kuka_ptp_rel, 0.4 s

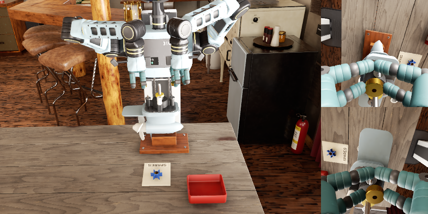R joints 122 27 -102 92 -62 93 55, 455 -79 262, 0 0 -100, -99 -14 0, 0, tips 18 -6 109, 19 7 109, -19 20 109, -19 -19 109. L joints 142 21 -125 95 -43 79 62, 445 79 261, 0 0 -100, 99 14 0, 0, tips 19 6 109, 19 -7 109, -19 -19 109, -19 19 109. Torso joints 654. Base. Camera 1439 31 714, -88 -3 -48, -1 100 -4

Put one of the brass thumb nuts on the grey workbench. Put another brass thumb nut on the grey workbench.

R: PTP_REL {A1 4.48, A2 16.25, A3 -3.81, A4 13.77, A5 -0.96, A6 0.71, A7 2.78}
L: PTP_REL {A1 3.74, A2 17.54, A3 1.03, A4 17.90, A5 -6.76, A6 2.50, A7 -1.30}
L: GRIP(0.1)
L: SET_thumb({thumb_x 0.0, thumb_y 1.3, thumb_z -0.1})
L: SET_index({index_x 0.0, index_y -1.2, index_z -0.6})
